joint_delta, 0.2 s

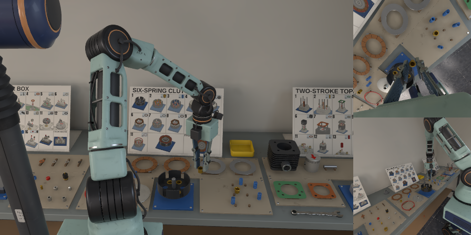R joints -15 34 -54 112 36 51 -28, 426 -208 125, 1 -1 -100, -49 -87 0, 22. Torso joints 363. Base. Camera -544 -196 824, 88 7 -47, 7 -100 -2

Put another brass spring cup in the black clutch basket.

R395441468587468466561497 B500500500
